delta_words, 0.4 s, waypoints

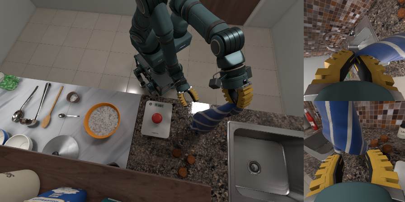R 176 669 231, 43 21 -88, -90 0 -44, 42. L 271 431 143, 33 56 -76, -33 82 46, 0. Camera 840, -3 94 34, 100 3 0

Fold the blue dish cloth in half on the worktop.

R right 0 close 1 L left 9 up 5 away 9 tipnear 4 ccw 9 tipleft 15 close 1
